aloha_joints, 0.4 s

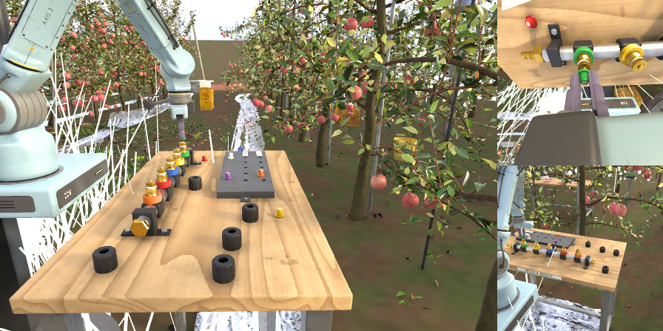R joints 7 29 34 123 -38 42 26, 448 139 964, 0 0 -100, 17 -99 0, 12. Torso joints 546. Camera 638 -800 1155, 1 95 -30, 100 -1 0
[0.118, 0.500, 0.587, 2.139, -0.661, 0.731, 0.445, 0.17, 0.546]

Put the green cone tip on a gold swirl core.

[0.105, 0.515, 0.571, 2.145, -0.672, 0.706, 0.467, 0.10, 0.546]
